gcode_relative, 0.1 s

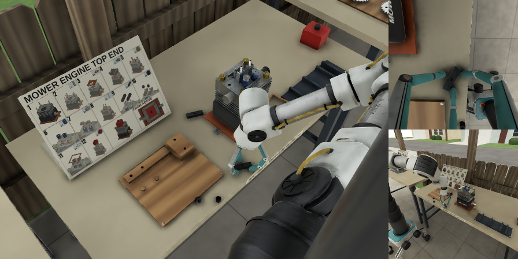R 300 -494 13, 0 0 -100, -80 59 0, 42, tips 0 -28 199, 24 13 199, -24 14 200. Base. Camera 8 103 1024, 40 -48 -79, -77 -64 0

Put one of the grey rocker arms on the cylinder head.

G91 G1 X0.0 Y0.0 Z0.0 A0.0 B0.0 C0.0 S41.5
M100 (thumb) 0.0 1.1 0.0
M100 (index) -1.0 -0.5 0.0
M100 (middle) 1.6 -0.5 0.0
